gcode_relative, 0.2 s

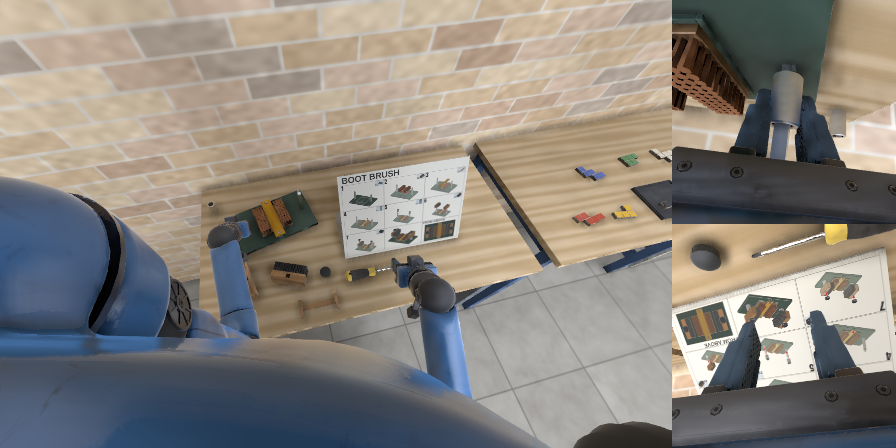R 439 -83 147, 60 22 -77, -34 94 0, 48. L 454 479 58, 56 32 -76, -49 87 0, 26. Base. Head 17 59. Camera 95 20 875, 49 15 -86, 29 -96 0

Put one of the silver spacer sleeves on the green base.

T2 G91 G1 X0.3 Y0.2 Z-8.7 A0.0 B0.0 C0.0 S0.0
